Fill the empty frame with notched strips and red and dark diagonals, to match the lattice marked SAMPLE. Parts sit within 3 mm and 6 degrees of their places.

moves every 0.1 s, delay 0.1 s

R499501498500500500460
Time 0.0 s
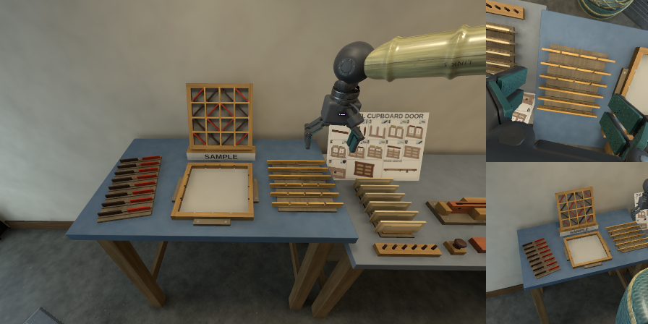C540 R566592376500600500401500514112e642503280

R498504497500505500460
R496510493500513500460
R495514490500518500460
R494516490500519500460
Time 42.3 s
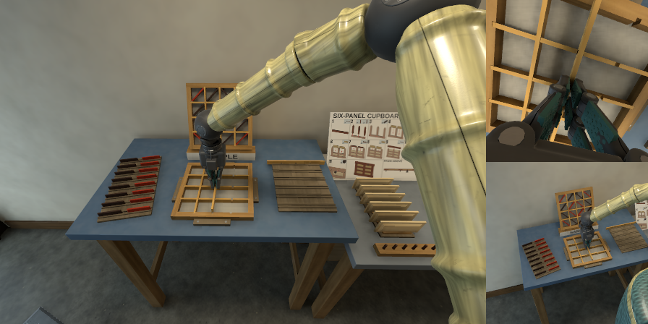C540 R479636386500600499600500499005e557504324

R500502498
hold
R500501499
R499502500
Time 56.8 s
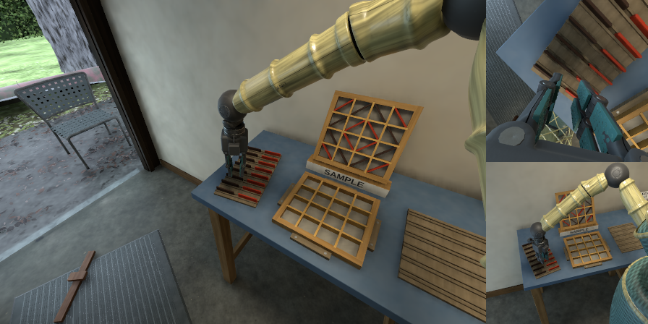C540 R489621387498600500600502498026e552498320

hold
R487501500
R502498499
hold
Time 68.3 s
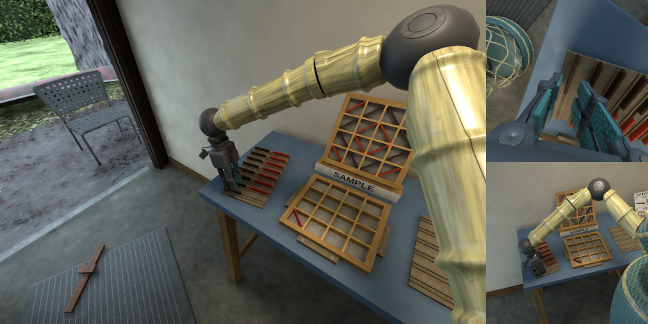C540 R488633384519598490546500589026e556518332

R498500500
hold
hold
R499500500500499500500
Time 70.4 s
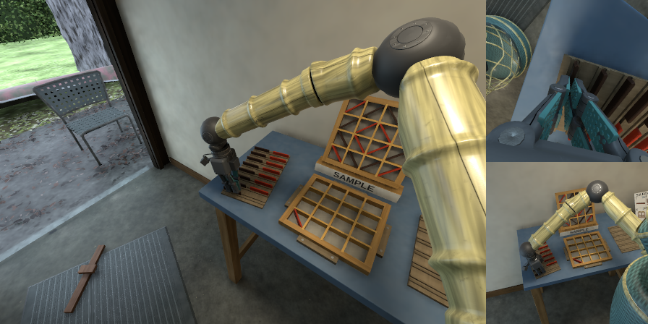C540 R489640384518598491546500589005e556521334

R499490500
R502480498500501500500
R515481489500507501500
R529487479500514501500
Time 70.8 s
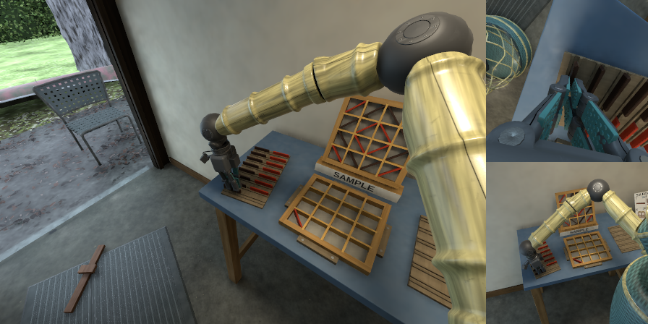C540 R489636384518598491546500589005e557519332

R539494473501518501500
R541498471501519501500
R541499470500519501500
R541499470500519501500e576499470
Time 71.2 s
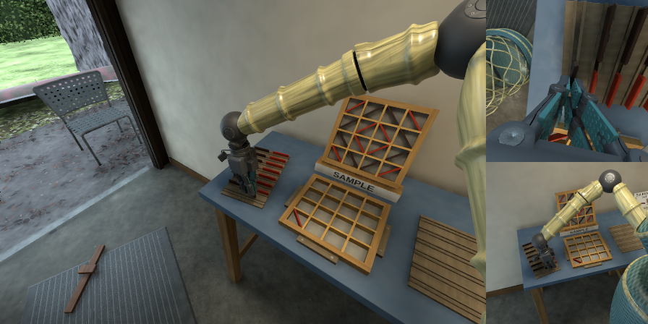C540 R508633371513598489569499573005e578508321

R541500470500519501500e575501467
R541500471501519501500
R541500471501519500500
R541499471501519500500
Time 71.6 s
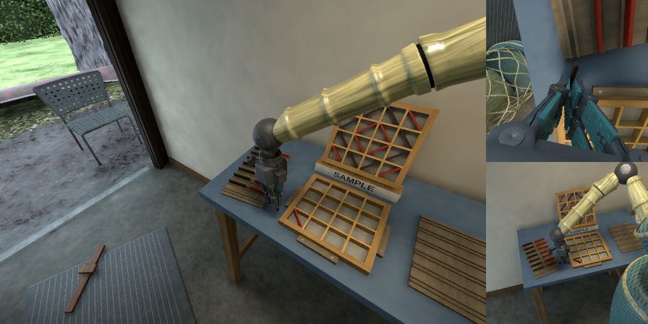C540 R527633358507599487587500550005e596501308

R540499472501518500500
R538500473501517500500
R533501477500515500500
R526502481500513500500
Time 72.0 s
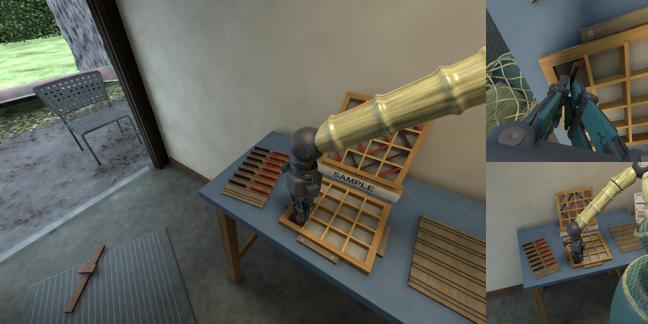C540 R545633345503599488597500525005e611498293

R518504487500510499500
R510505492501506499500
R503503497
hold
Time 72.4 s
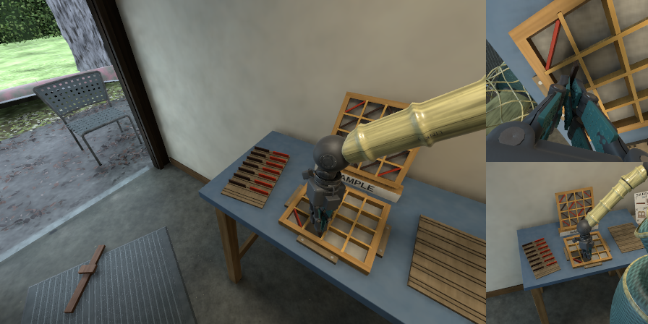C540 R553634340501599488599500512005e616497288

hold
hold
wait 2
R495499502
hold
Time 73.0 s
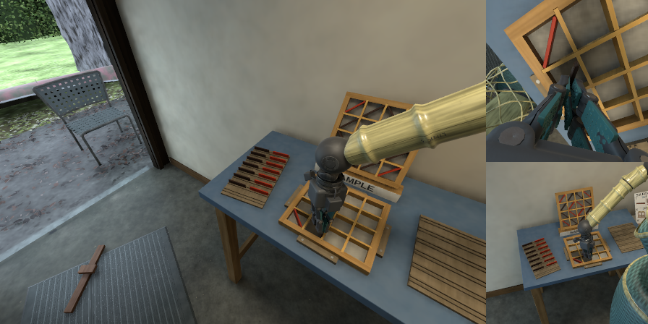C540 R553634340501599488599500512005e616497288

R495499502
R496499501500501500500
hold
R496500501500500500500
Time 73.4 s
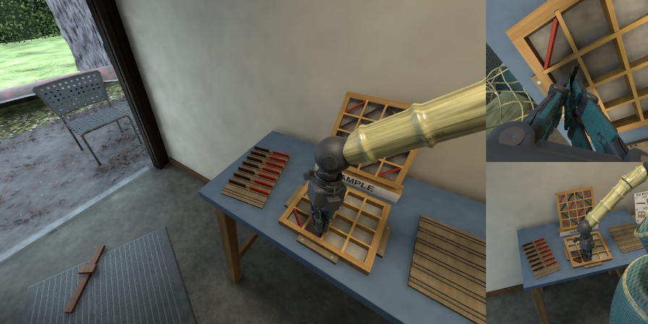C540 R553634340501599488599500512005e616497288

R496502502
R496504502
R497505501
R497505500
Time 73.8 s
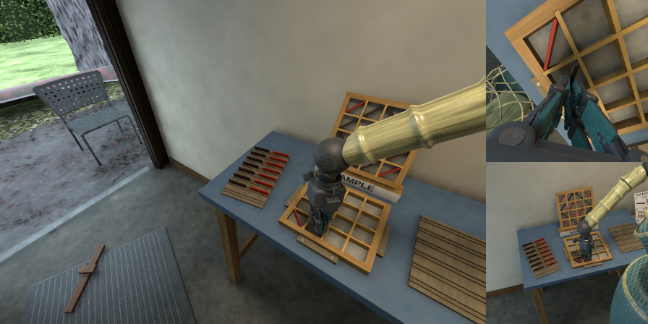C540 R553636340501599488599500512005e616498289

R497505500498500500500
R496506502495500499500
R496508503494500499500
R496510503495500500500
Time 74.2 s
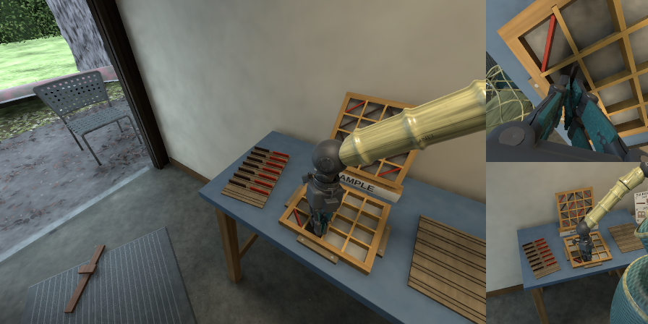C540 R553638340502599483599500512005e615500292

R496507502
hold
R496499500500500499500
hold
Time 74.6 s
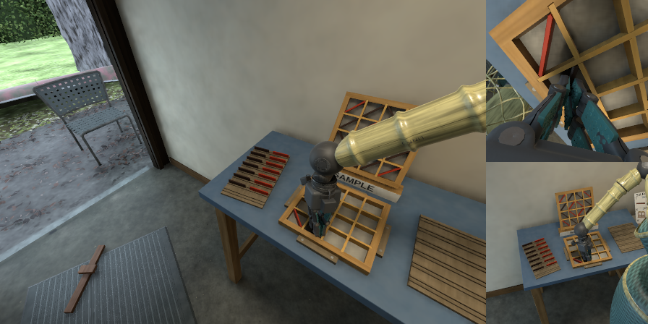C540 R553641340502598479599500512005e614502295

R496500501500500500510
R497500501500500500506
hold
hold
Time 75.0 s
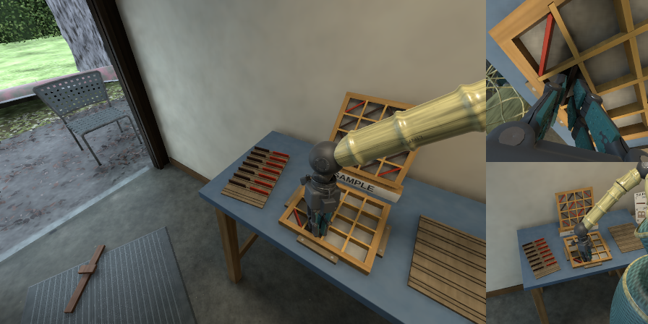C540 R553641340503598479599500512012e614502295

R496500501
R495493502
R494482503500499500500
R484479511500494500500
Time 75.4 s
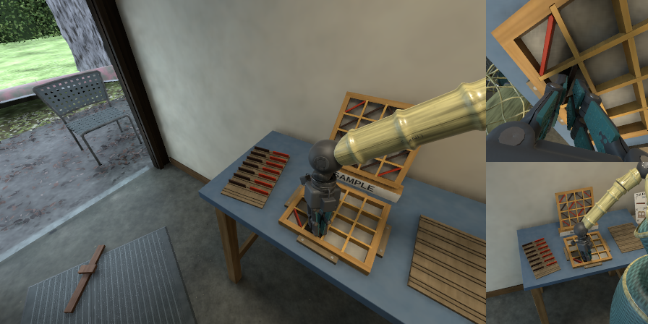C540 R553637341503598479599500513012e614501293

R470483522500488500514
R461490532500484500500
R457496536500482500500
R457499536501482500500
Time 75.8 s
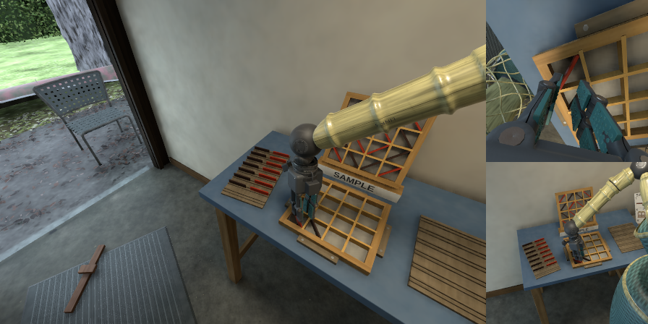C540 R539632353507598480594500534026e602502304

R457500535501482501500
R457500535500481501500
R457500536500481500500
R457501536501481500500
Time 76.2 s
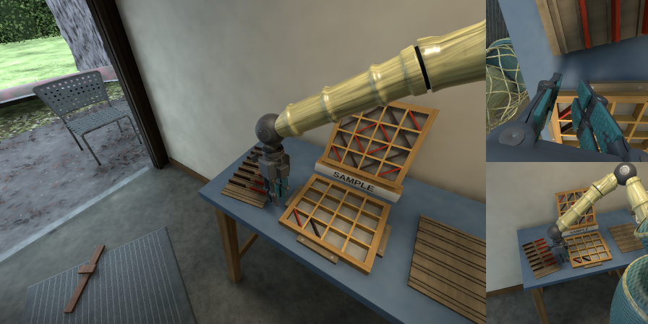C540 R521632368512598482580500559026e586508318

R457501536501481500500
R458500535501481500500e496529519
R460501534501482501500e497528517
R463501530501484501500e502528515
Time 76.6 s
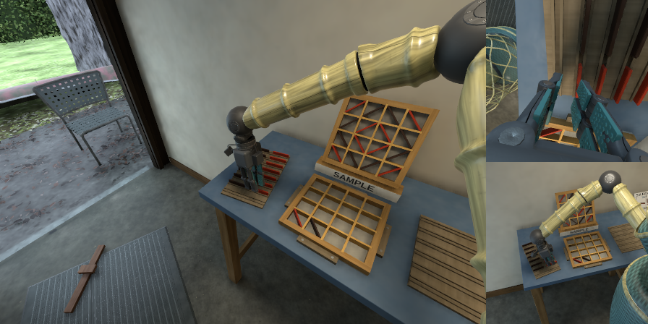C540 R503632384516598487560501580026e569515328

R470502525501487500500
R477503519501490500500
R483503514501493500500
R491503508501496500500
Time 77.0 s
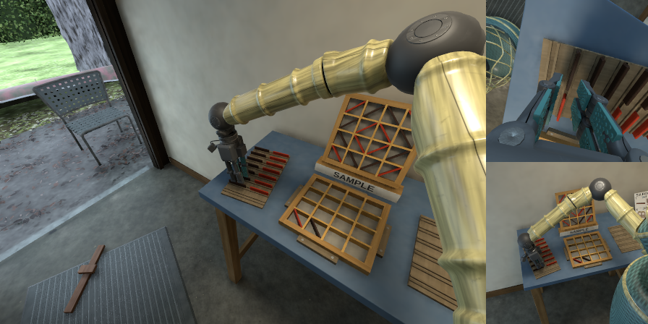C540 R493633393519598490547500588026e559520333

R496502502
hold
hold
hold
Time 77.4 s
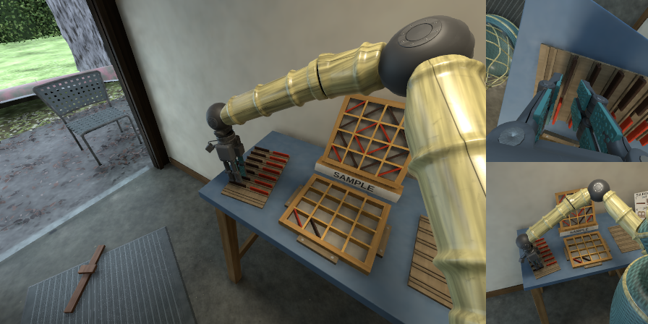C540 R493633393519598491546500589026e558521333

hold
hold
R500500499
hold
hold
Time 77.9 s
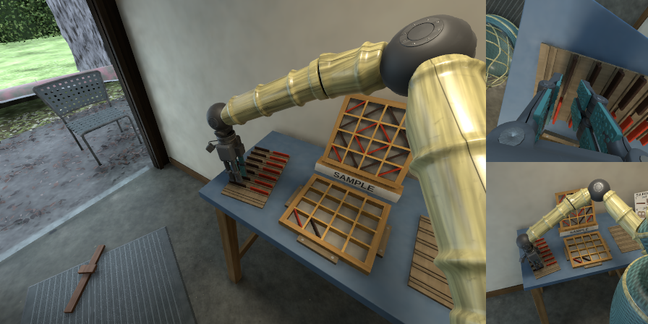C540 R493633393518598491546500589026e559520333

hold
R497512500
R496521500
R497519501
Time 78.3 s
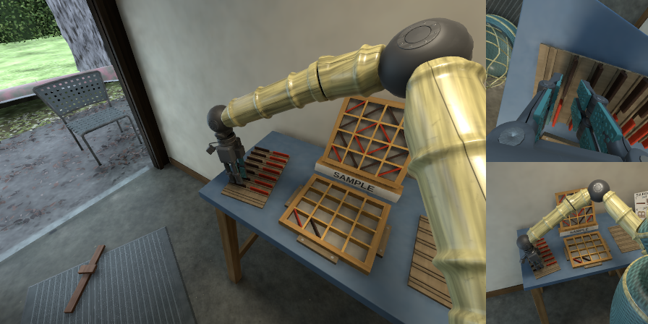C540 R493637393519598491546500589026e559521334

R498510501
R498504500
hold
hold
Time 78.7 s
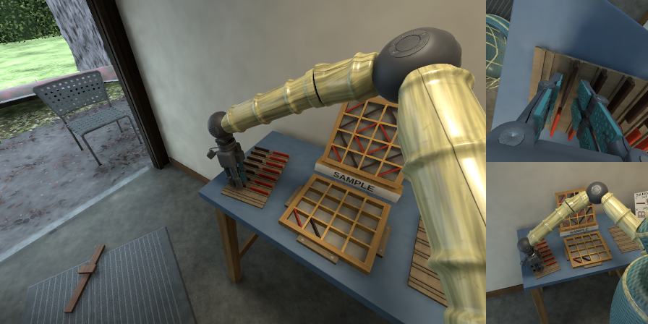C540 R493641393519598491546500589026e558525335

R498500500500500500474
hold
hold
hold
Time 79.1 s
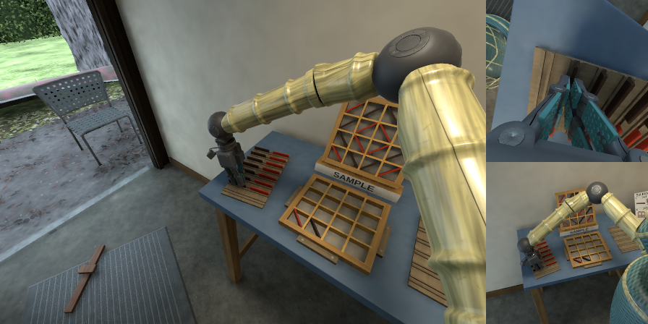C540 R493641393518598491546500589005e558525335

R498499500
R499490500
R501482498500499500500
R511482489500497501500
R524487479500494501500
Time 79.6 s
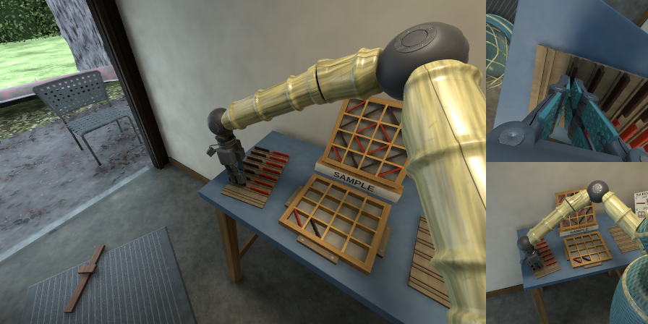C540 R494635392518598491545500589005e562520333

R533492473500492501500
R537497469500492501500
R537499468500491501500
R537500468499491500500e574503473
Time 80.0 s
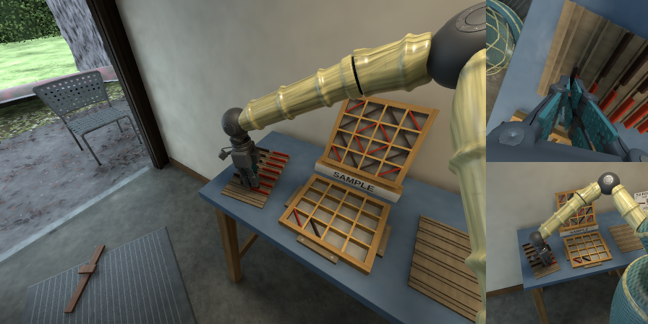C540 R509633380517598495534499594005e580514324

R537500468499491500500
R536500469500491501500
R537500469500491501500
R537500468499491501500
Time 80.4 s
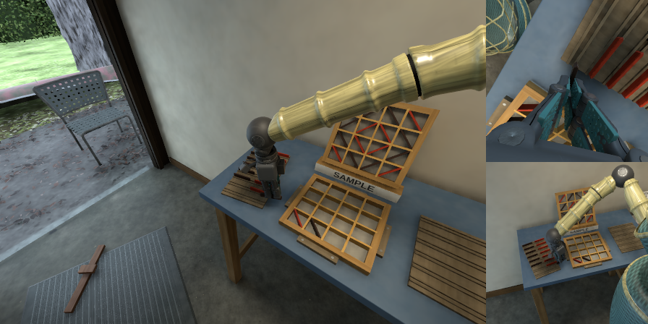C540 R525633367516599497522499598005e593510316

R537500468499491501500
R537500468500491500500
R537500469500491500500
R536500469499491501500
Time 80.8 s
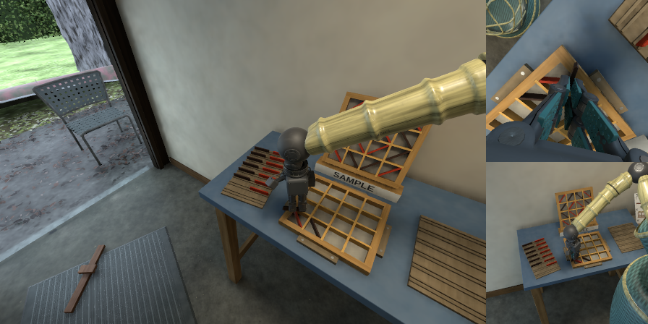C540 R544633351514599500506499600005e617509299

R534500470499492501500
R532500473499493500500
R527501477499494500500
R520502482500495500500
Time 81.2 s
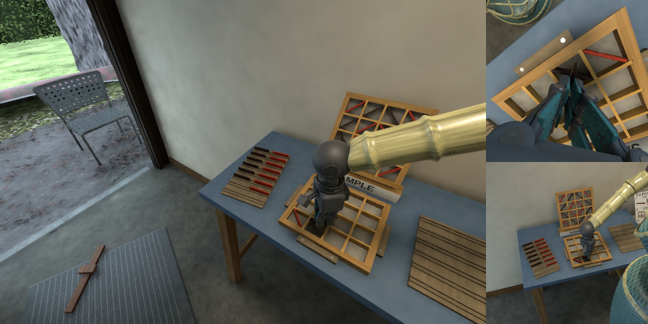C540 R560633338512599501494500600005e634512282

R514504487500496499500
R508505492499497499500
R502503497
R498501500500500500500
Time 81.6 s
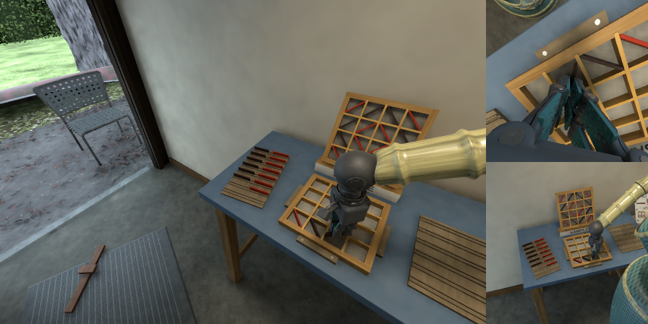C540 R567635333512599501488500599005e640515276

hold
hold
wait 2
R495499502
R494499502
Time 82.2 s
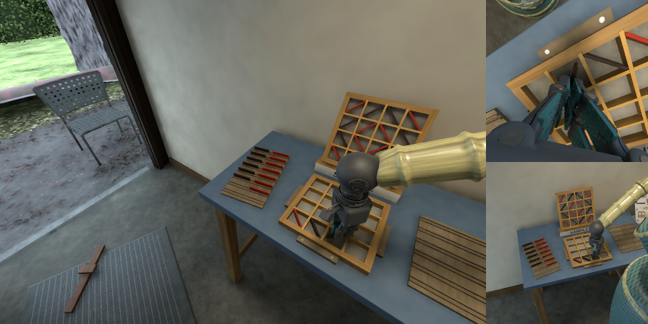C540 R567635332512599501488500599005e640515276

R494499502
hold
hold
R496500501
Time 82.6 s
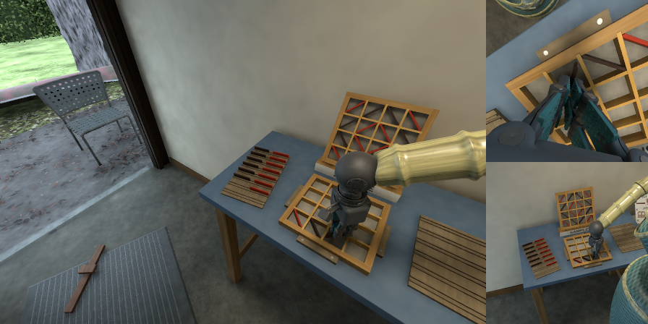C540 R567635333512599501488500599005e639515277

R494502501
R493504501
R495505502500499500500
R498505502
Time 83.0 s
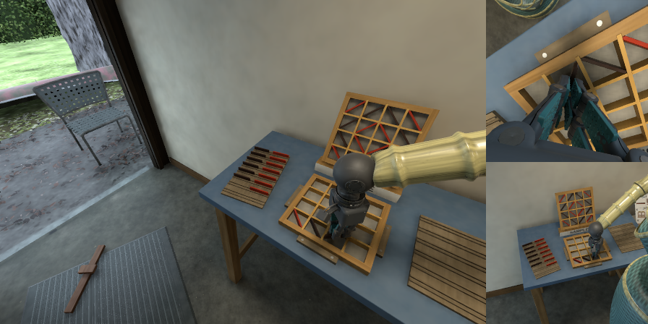C540 R566636333512599501488500599005e639515278

R498506501501500497500
R495507500501500494500
R493508501501500493500
R494509501500500495500
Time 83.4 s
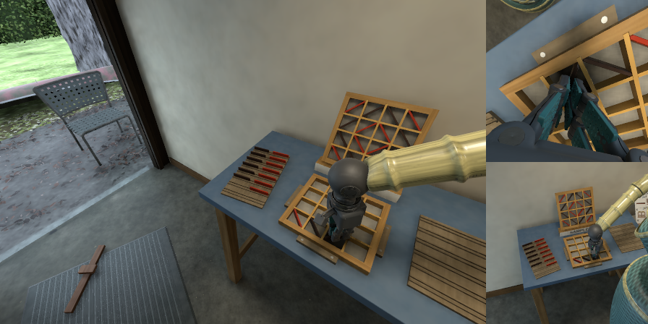C540 R566639333519598503488500599005e634514283

R496506500
hold
hold
hold
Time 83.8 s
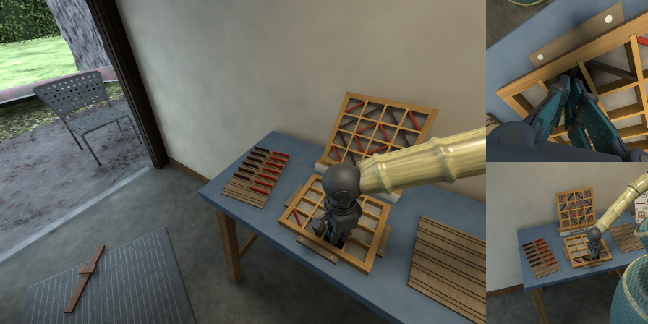C540 R566641333520598503487500599005e632514286

R495499501500501500510
R496499501500501500506
R496500501500500500500
hold
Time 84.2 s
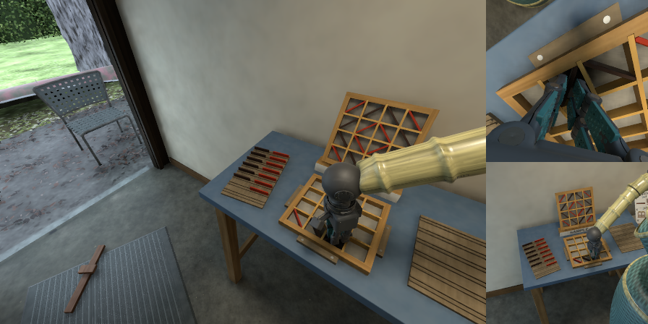C540 R566641333520598503488500599012e633514286

R496498501
R496490501
R493483503500501500500
R483481513500504500500
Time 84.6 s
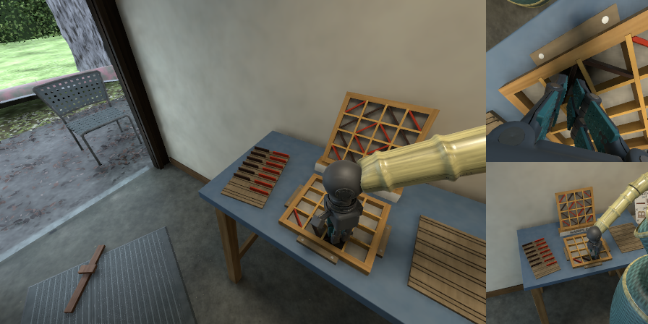C540 R565637333520598503488500599012e632512284

R472484524500508500514
R464490532500511500500e498514515
R461496534500511500500e496518521
R460499535500512500500e495520522
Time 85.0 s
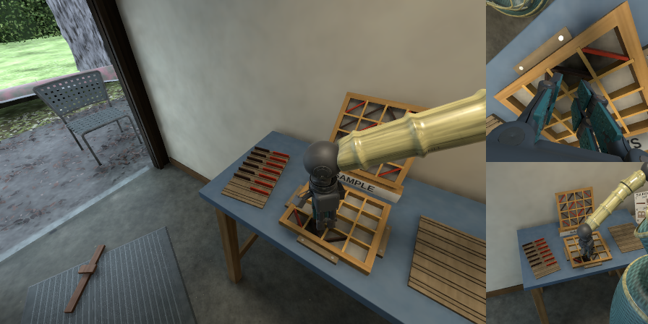C540 R552633345521598500503500600026e619508296

R460500535500512500500
R461500535500512500500
R461500535500512501500
R460500535501512501500
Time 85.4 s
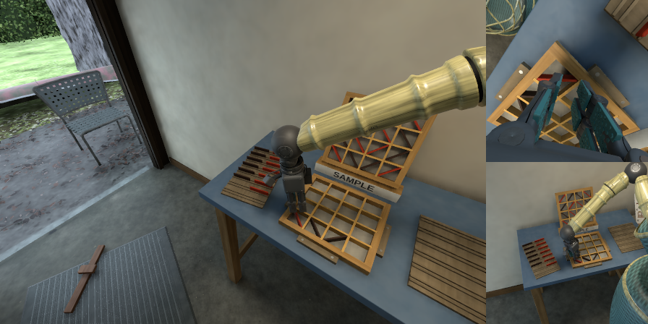C540 R536632361521598495521501598026e601509310

R462500534501511501500
R463500533501511501500
R466501531500510500500
R470502526500509500500
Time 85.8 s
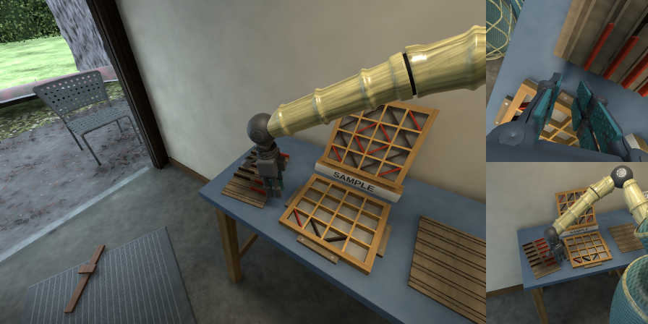C540 R521632375520598492537501593026e586512321

R475502521501507500500
R482502516501505500500
R487503511501504501500
R492503505
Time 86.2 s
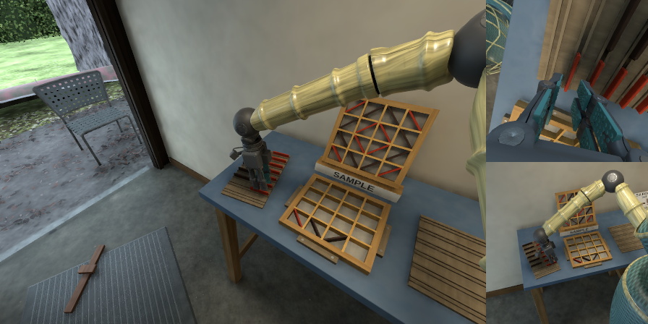C540 R513633383519598490545500589026e578515326

hold
R498500500
hold
hold
hold
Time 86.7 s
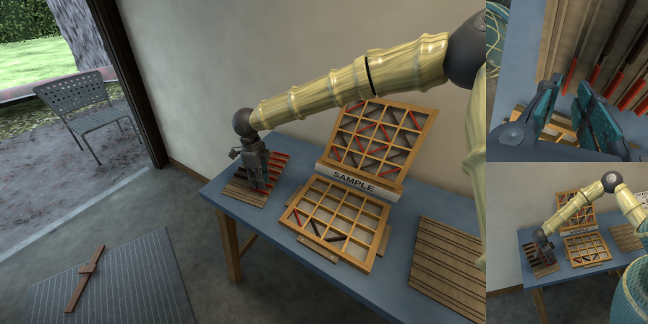C540 R513634383518598491546500589026e578515326

R498500499
R499500499
R499500499
hold
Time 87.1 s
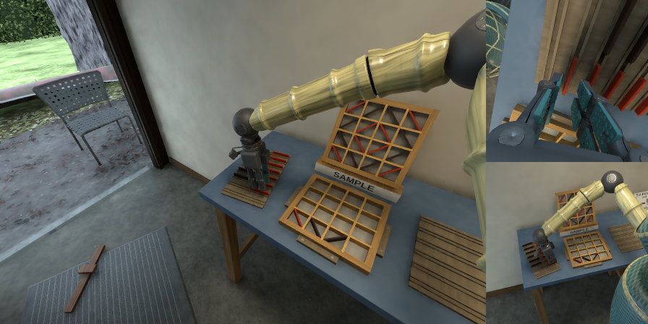C540 R514634383518598491546500589026e578515326

hold
R497511500
R497520500
R497518500
